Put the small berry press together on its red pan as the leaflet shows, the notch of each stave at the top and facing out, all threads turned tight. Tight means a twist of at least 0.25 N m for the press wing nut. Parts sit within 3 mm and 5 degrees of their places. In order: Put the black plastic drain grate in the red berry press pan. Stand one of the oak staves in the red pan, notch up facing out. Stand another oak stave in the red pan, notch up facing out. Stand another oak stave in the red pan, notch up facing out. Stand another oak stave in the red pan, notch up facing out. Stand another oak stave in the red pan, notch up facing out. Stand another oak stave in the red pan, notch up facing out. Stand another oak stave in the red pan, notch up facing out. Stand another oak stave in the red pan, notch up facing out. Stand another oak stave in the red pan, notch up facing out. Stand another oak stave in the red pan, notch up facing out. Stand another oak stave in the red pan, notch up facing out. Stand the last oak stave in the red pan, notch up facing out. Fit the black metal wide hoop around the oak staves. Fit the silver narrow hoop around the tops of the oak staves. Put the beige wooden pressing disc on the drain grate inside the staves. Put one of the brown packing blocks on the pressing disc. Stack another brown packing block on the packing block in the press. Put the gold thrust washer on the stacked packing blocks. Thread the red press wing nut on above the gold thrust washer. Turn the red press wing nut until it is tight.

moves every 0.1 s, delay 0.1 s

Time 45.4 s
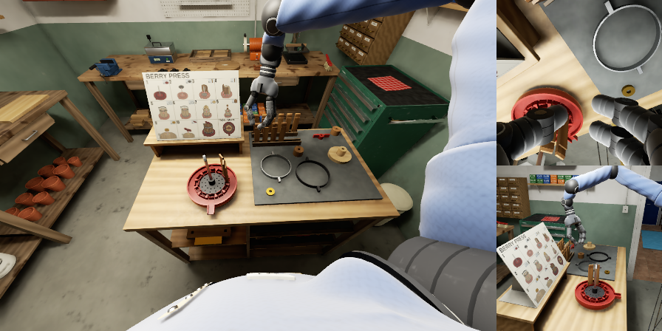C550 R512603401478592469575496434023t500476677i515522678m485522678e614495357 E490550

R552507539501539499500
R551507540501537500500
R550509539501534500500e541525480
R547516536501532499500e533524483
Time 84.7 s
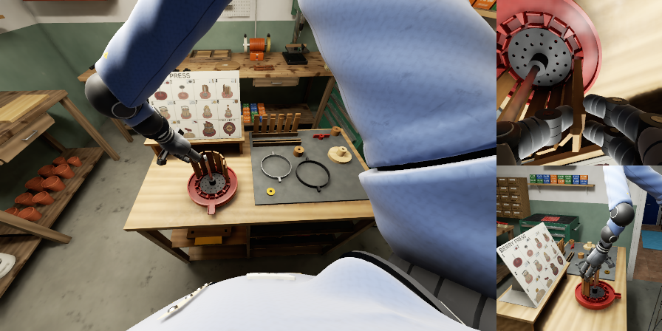C550 R440619362513593535409496542007t500484676i515513678m485514678e511473354 E490550

R500504499
R500504499
R500505498
R499505498
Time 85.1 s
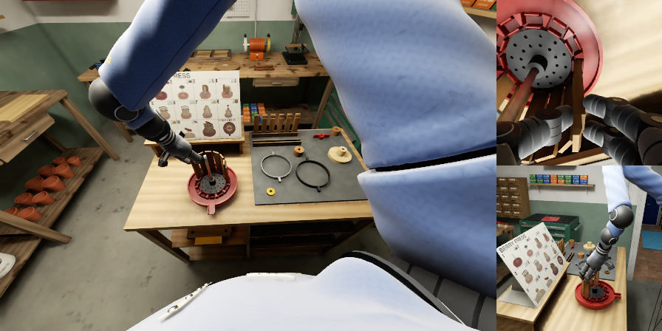C550 R440622362513593535409496542007t500484676i515513678m485514678e510475355 E490550

R499505498
R500504499
R500504499
R500504498
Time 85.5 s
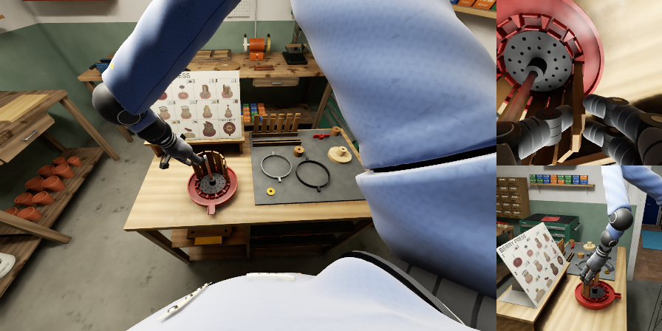C550 R440624362513593535409496542007t500484676i515513678m485514678e509476356 E490550

R500505498
R499504499
R499499499
hold
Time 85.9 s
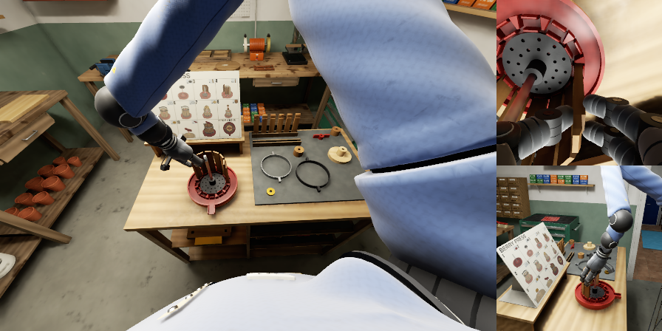C550 R440626362513593535409496542007t500484676i515513678m485514678e509478357 E490550

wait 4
Rt500509497i500493498m500493498
Rt500503499i500497499m500497499
Rt500499500i500501500m500501500
R500499499t500498500i500502500m500502500
Rt500497500i500503500m500503500
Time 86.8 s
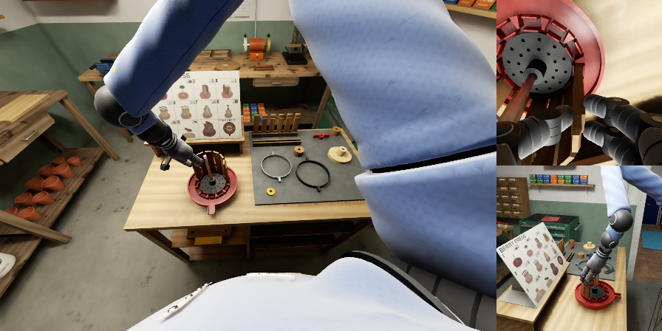C550 R440625362513593535409496542010t500483677i515515678m485515678e509478357 E490550

Rt500496500i500504500m500504500
Rt500495500i500506500m500505500
hold
Rm500503500
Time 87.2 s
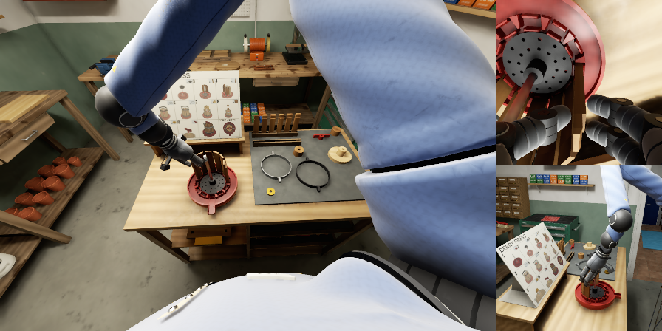C550 R440625362513593535409496542019t500478677i515520678m485520678e509478357 E490550

hold
Ri500501500
R499498499
R499497499
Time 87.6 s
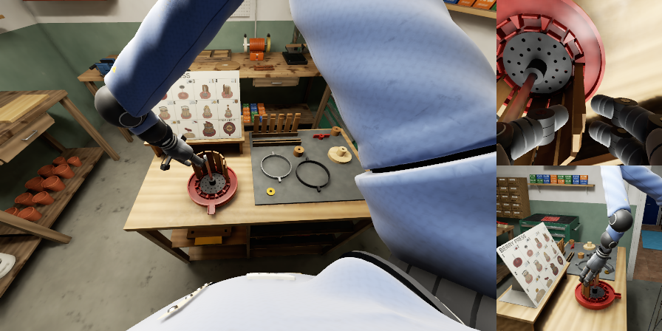C550 R440625362513593535409496542022t500477677i515522678m485522678e509478357 E490550

R499486499
R499472499
R500454498500497500500e520471488
R503444499500492500500e530463485
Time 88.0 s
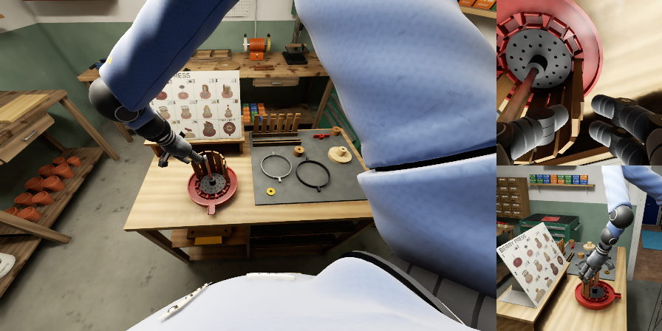C550 R440619362513593536409496542023t500477677i515522678m485522678e511474355 E490550

R517447509500485500500e550466490
R534461521500479500500e569476499
R546482531500478500500e579491508
R551496535500478500500e582502511
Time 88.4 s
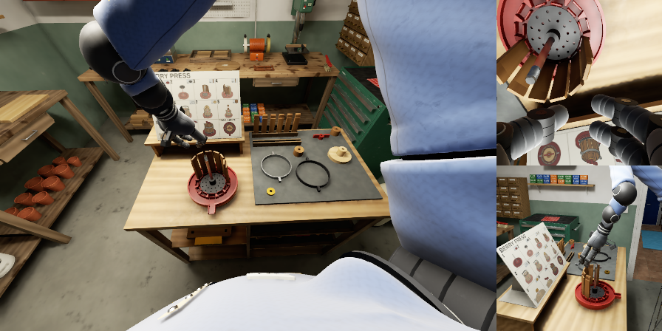C550 R447599367505593538403496523023t500477677i515522678m485522678e532460351 E490550

R551503534500479500500e578503505
R549503531500479500500e577505500
R547501530500479500500e580513500
R548502530500478500500e582521499
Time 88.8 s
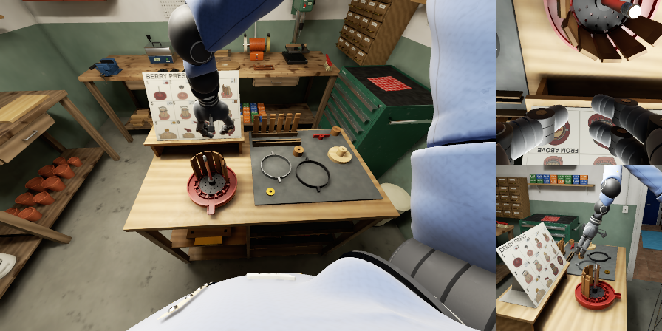C550 R471599383491593536401496487023t500477677i515522678m485522678e573461352 E490550

R549503532501477500500e583525496
R550503533501477500500e581528492
R550503534501476500500e576529487
R551502535500475500500e571530483
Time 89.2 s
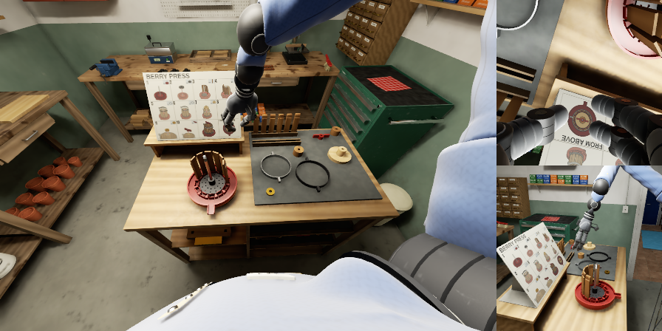C550 R489601395481593533409496458023t500477677i515522678m485522678e598469350 E490550

R553502536500474500500e564530482
R554503536501473500500e555528482
R555503537501474500500e551540488
R555503537501474499500e549556494
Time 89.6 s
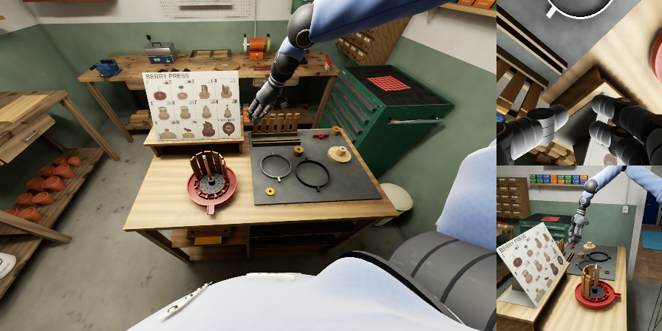C550 R511603411470593523432496427023t500477677i515522678m485522678e625480342 E490550

R555504538501475499500e541561499
R555504538501476499500e527551502
R554503537501477499500
R552503536501479499500e500517507
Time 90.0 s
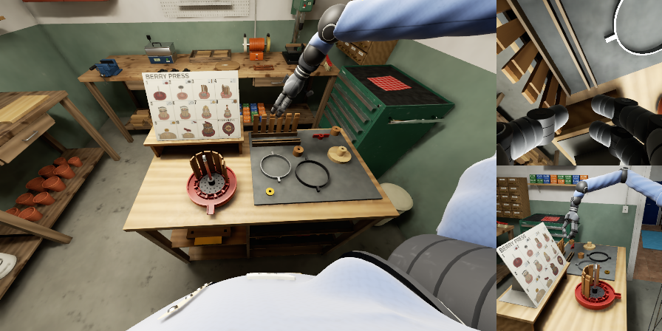C550 R535605427464593510463496407023t500477677i515522678m485522678e642503340 E490550

R551503536501480499500e491511512
R551509535500480499500e486513517
R546518533501482499500e481515522
R528536521501488499500
